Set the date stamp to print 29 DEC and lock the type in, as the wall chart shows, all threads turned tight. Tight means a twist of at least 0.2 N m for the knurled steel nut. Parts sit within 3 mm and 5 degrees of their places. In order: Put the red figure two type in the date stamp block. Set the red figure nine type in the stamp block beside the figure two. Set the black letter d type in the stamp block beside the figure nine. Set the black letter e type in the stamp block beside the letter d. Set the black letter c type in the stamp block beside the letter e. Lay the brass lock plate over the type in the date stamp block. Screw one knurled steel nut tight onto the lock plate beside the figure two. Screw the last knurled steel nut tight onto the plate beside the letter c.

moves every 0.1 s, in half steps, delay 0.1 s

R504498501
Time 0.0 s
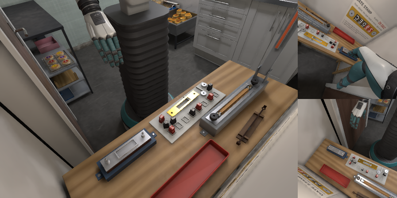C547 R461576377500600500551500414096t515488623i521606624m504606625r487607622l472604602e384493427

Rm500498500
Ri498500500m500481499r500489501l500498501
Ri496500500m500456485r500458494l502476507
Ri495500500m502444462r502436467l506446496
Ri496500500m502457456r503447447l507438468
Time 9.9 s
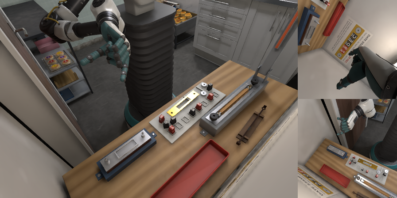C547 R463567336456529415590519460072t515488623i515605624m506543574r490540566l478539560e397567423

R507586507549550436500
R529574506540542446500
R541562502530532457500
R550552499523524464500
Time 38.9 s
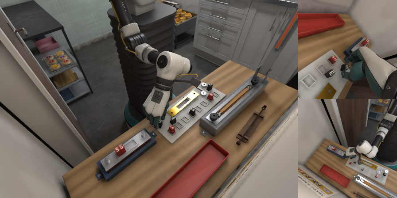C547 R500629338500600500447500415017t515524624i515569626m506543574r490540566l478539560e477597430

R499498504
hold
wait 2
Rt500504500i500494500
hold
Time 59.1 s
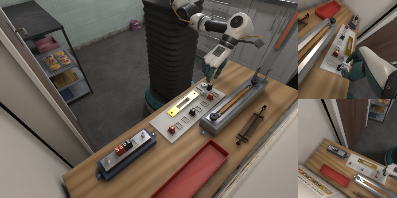C547 R560621386500600500417499445016t515525624i515569626m506543574r490540566l479539559e543583471

R496522499
R498532502
R501536504500500500500
R501524504
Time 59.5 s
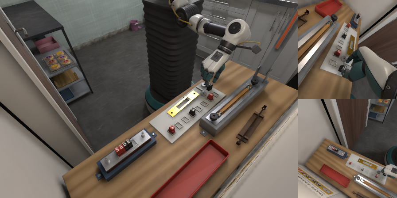C547 R559626386500600500416500445016t515525624i515569626m506543574r490540566l479539559e542583471

hold
hold
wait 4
R498496502
hold
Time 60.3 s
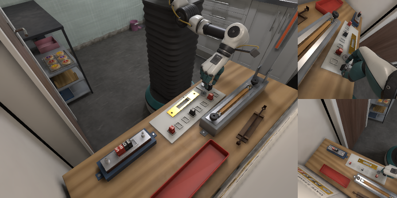C547 R559629386500600500416500445016t515525624i515569626m506543574r490540566l479539559e542584471

hold
R501496504
hold
Rt500504500i501494500
hold
Rt500504500i500494500
Rt500504500i500494500
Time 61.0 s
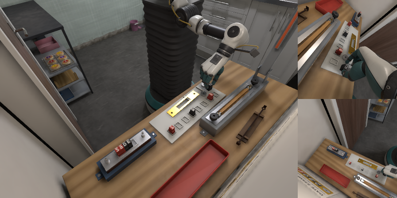C547 R559629386500600500416500445011t515528624i516565626m506543574r490540566l479539559e542584471

Ri500494500
Rt500503500i501494500
Rt499499500i500497500
Rt500505499i501494498r500500499
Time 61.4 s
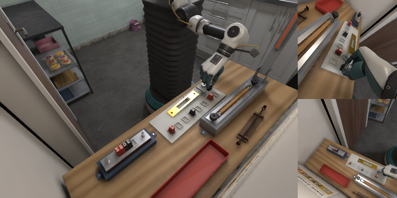C547 R559629386500600500416500445006t515531624i516559626m506543574r490540566l479539559e542584471

Rt501511497i502489496m500500497r500500497l500501498
Rt502516495i503487494l501500497
R500480502i502488495m500500497r500500497l501501497
R500450502t502516495i502487495m500500497r500500497l501501498
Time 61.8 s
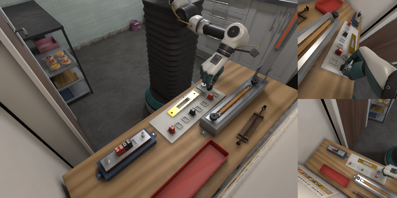C547 R559629386500600500416500445004t515531624i517557625m506543572r490540564l479539558e542584471

R498422500500498500500t501514496i501486495m500500497r500500497l501500498
R494408499498492498500m500500497r500500497l500500498
R484418490495474497500
R467444479493448495500t502514496m500500497r500500497l500500498
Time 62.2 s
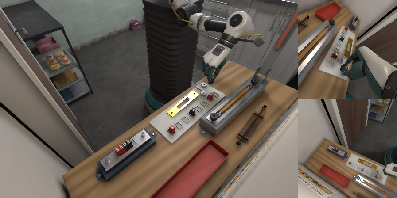C547 R559618385500600500417500444003t515532624i516558625m506543569r490540561l479540555e542583470

R455472468489428496500
R448488465485420496500m500500497r500501498l500501498
R448494465484418498500
R450496465484416498500m500501498r499501499
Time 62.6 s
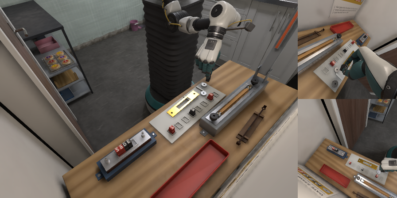C547 R551609379505600494450497413004t515532624i516558625m507544566r491540558l479540553e528591471

R452496463482416501500
R450498463480418501500m500501498r499501499l500501499
R450498465480418501500
R450496465480420503500
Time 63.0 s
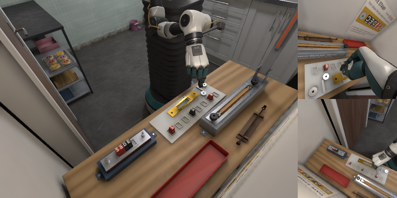C547 R541609371510599486506486401004t515532624i516558625m507545564r490541557l478541552e502594469

R455496466480428503500r500502499
R461498471482440503500
R473498482486460502500
R487496492494482501500
